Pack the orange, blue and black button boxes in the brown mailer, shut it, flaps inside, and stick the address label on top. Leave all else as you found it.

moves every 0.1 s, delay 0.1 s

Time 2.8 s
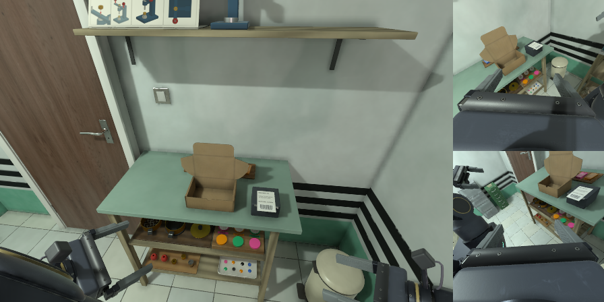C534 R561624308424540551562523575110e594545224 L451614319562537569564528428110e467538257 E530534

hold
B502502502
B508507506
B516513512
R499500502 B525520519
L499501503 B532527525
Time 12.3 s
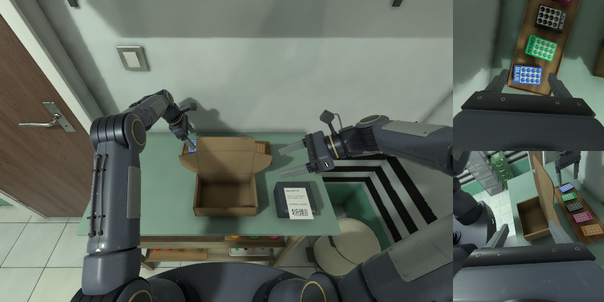C550 R543620339419558505519517597086e585540272 L466669406537593505513500401086e443583330 E500550

R526517544502498487500
R517519547502499487500
R508521550502499488500
R502522551502499489500
R496524552502499489500
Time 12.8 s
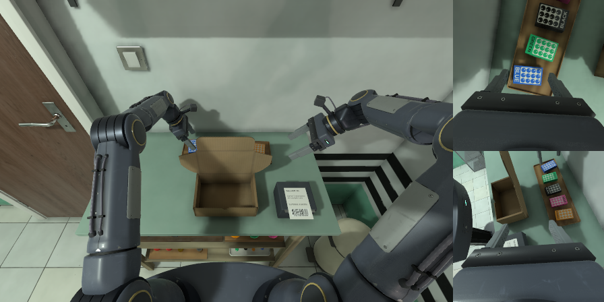C550 R555630363434575504518511598086e585547290 L466669405537593506513501401086e443584330 E500550

R493526550502499489500
R487528546502498489500
R481530542502498488500
R474532538503499488500
R470534534503499489500
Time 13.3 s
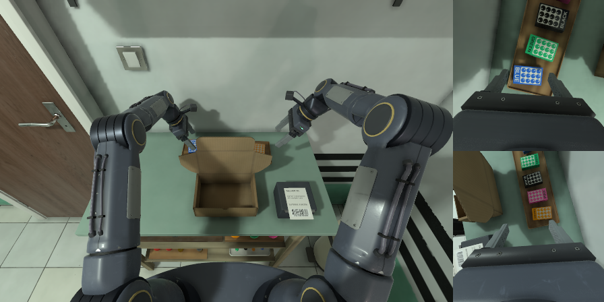C550 R550645388450587504517505598086e576560311 L466669405537593506513501401086e443584330 E500550

R471539528502499491500
R476543521502499493500
R485542512
R493536504501500498500
R498521500
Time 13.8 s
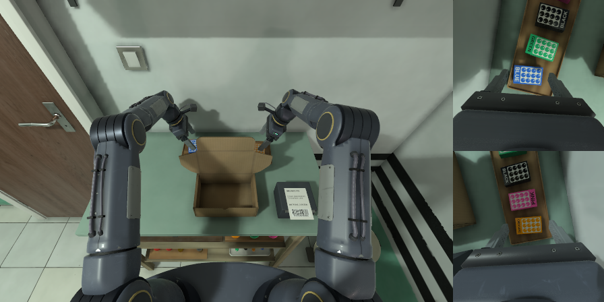C550 R539667399462592506516500599086e563576326 L466669405537593506513500401086e443583329 E500550

R500508499
R500500499
hold
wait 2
R500499498
R500498498
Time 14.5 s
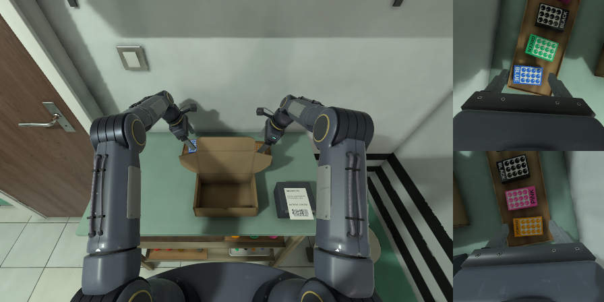C550 R539670399462592506516500599086e563577326 L466669405537593505513500401086e443584329 E500550

R500498498
hold
hold
R499510498 L500509499
R499520497 L500519499500501499500
R500523498 L501522499
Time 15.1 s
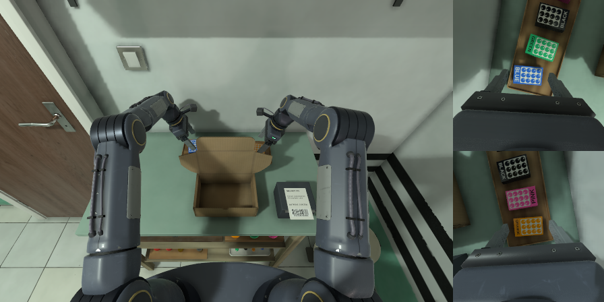C550 R539671399462592506516500599086e563578327 L466671405537593506513501401086e443584330 E500550

R500518499 L500518500
R500510499 L500510499
hold
hold
R500499498500500500486 L500499499500500500486
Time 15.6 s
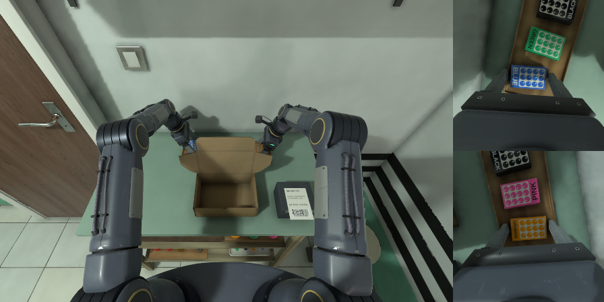C550 R539679399462592506516500599086e564582328 L466679405538592505512500401086e442589331 E500550

hold
hold
hold
hold
hold
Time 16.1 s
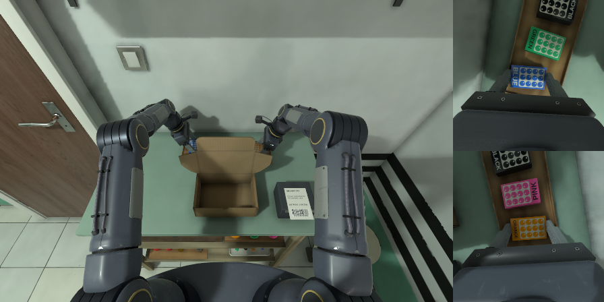C550 R538679398462592506516500599074e564582328 L466679405538592505512500401074e442589332 E500550

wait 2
R500484499 L500484499
R500469499 L499468497
R501457498 L491460489
R504455496 L481464478500501500500
R515460488500499500500 L473475467500502500500
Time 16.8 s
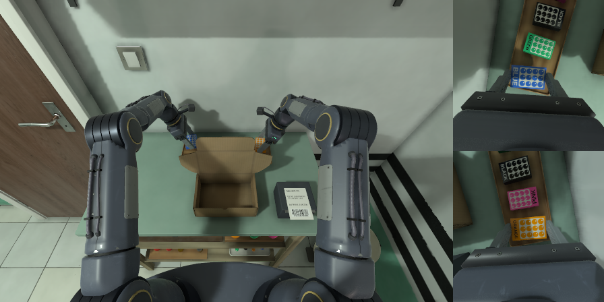C550 R539663398462592506516500599074e564573324 L463665401538592505512500401074e440578326 E500550

R527469477500497500500 L469486458500503500500
R532481465500496500500 L473492451499503500500
R530489456500496500500 L478492446499503500500
R521496449500496500500 L486493444500503500500
R512498446500496500500 L492493443500503500500
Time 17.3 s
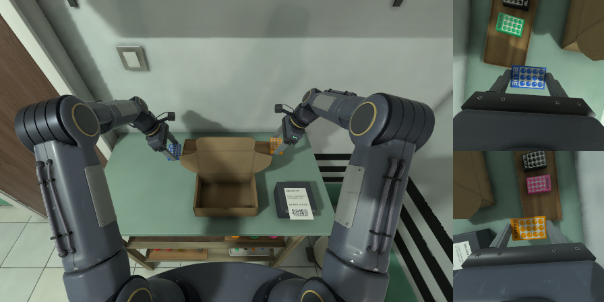C550 R553654380462592504510499600074e573558311 L450660377539592503507500400074e429559311 E500550

R506499443499496500500 L497493442500503500500
R503499442499496500500 L499493441499503500500
R500499442499496500500 L500494441499503500500
R497499444500496500500 L501494444499503500500
R486500449500496500500 L500494451
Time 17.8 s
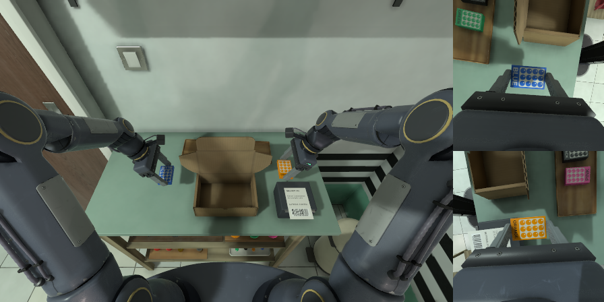C550 R554654351462592502503500600074e578546293 L449656347539592501502500400074e425546292 E500550

R473501457500497500500 L500495461500502500500
R459502473499498500500 L500497477
R450502490
R444503500
R445502503 L500500500499500500500
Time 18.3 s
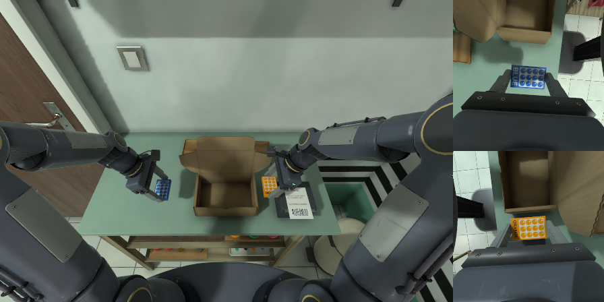C550 R532655339462592500500500600074e572542290 L449655337539592501500501400074e424542284 E500550

R454501503
R464501502
R479500501
hold
R500499500
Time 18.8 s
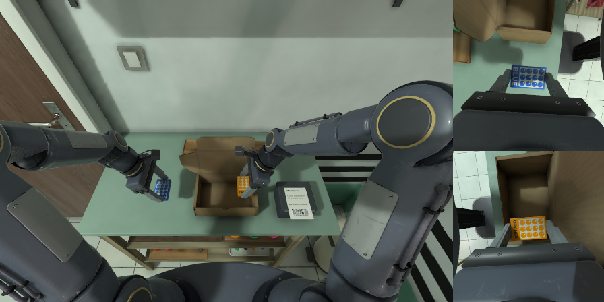C550 R517656341462592500500500600074e564543295 L450655337539592500500500400074e424542285 E500550

hold
hold
hold
R501500499
R502500499
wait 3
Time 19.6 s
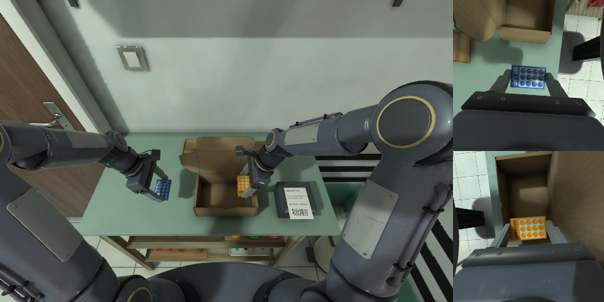C550 R517656341462592500500500600074e564543295 L449655337539592500500500400074e424542285 E500550

R500513500
R500528501
R500541501
R500544501
R500537499
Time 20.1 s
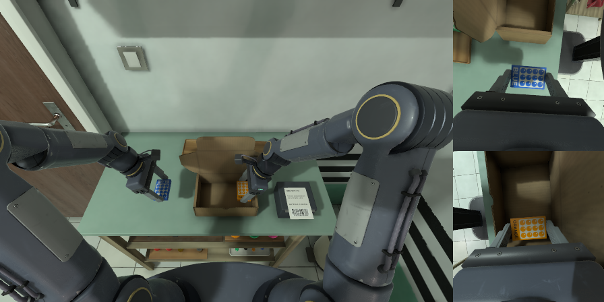C550 R517671341462592499500501600074e563551306 L449655337539592500500500400074e424542285 E500550

R500527499501500499510
R500514499
hold
hold
hold
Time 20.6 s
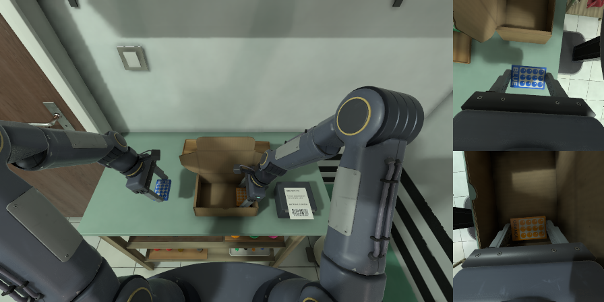C550 R517679341462593500500500600084e562556311 L449655337539592500500500400074e424542285 E500550

hold
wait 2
R502484499e505491490
R503467499e506481478
R503454498e504474468
R506452497e505474464
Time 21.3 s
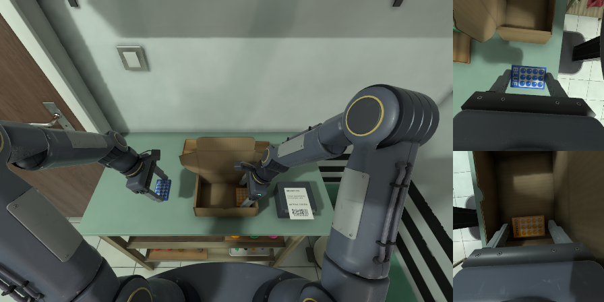C550 R517670341462593500500500600084e564549303 L449655337539592500500500400074e424542285 E500550

R521460496e513480466
R539472494e521486471
R551485493
R554494495500500501503
R554498503
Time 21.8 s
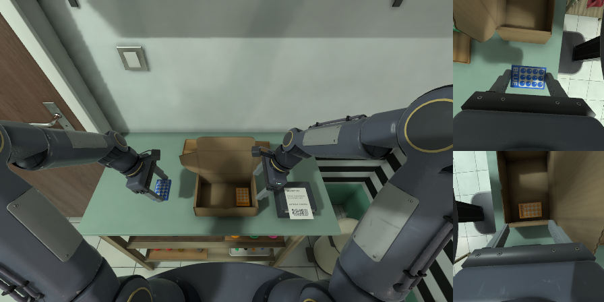C550 R534655339462593500500500600084e574542288 L449655337539592500500500400074e424542285 E500550

R551498515 L502499499
R539498531500500501500 L513499501
R523498545 L527499502
R510499553500500502500 L540499504
R502500555500500502500 L548499505
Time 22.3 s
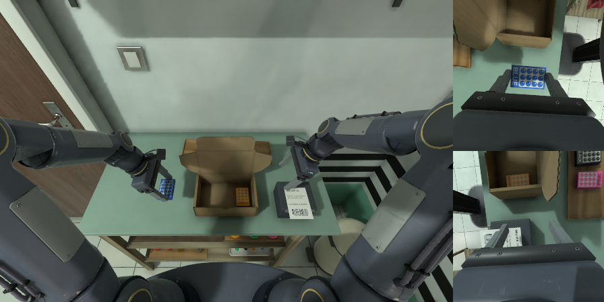C550 R554654354460592500500500600087e578549298 L457655337539592500500500400074e427542287 E500550

R498500555500500502500 L551498505
R493499556500501502500 L552498504
R483500551501501502500 L550499504
R471500546501500502500 L549502504501501500500
R459501535501500503500 L536516503
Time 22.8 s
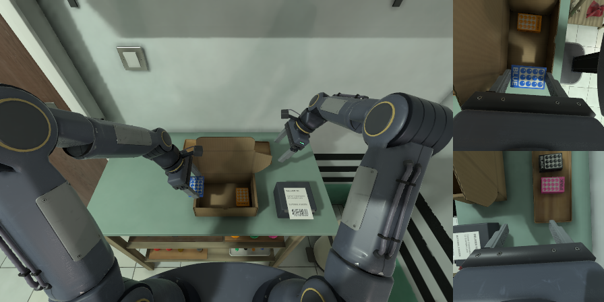C550 R551654380457590500500501600087e575561313 L481655340539592500500500400074e437542292 E500550

R450501524 L523531502e514518530
R444502517501501502500 L510542501e507525535
R442502513501501502500 L502545500e503527535
R443502511501500502500 L499538499e500524529
R445503510500500502500 L499526499500500500510e499519520
